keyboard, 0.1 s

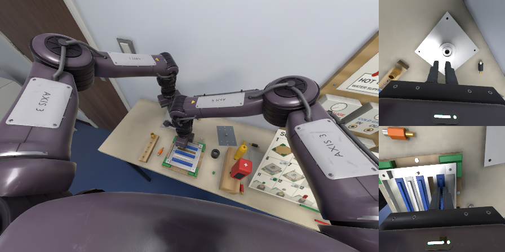R -23 600 307, 1 100 0, 32 0 95, 5. L -99 535 486, 0 100 0, 90 0 44, 14. Base. Camera 635, 0 81 58, 100 0 0

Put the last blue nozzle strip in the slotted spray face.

R> z15
